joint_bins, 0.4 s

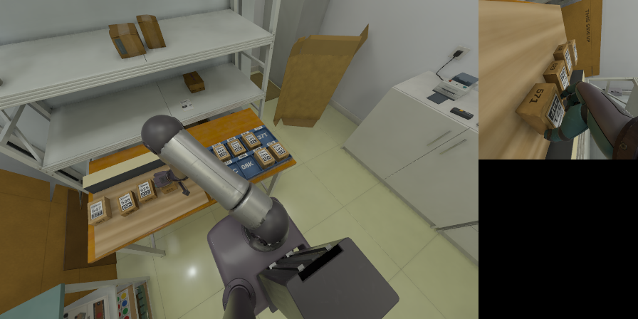R joints -30 62 -6 100 -38 -38 -33, 551 293 818, 61 1 -79, -2 100 0, 49, tips 15 3 125, 15 89 126, 7 44 71, -10 40 63, -21 39 57. Torso joints 746. Base. Camera 6 122 1619, 49 -27 -83, -47 -88 0

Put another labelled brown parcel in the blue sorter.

151 91 130 150 89 134 148 90 128 129 128 128 128 128 128 128 124 128 128 125 128 129 126 128 128 128 128
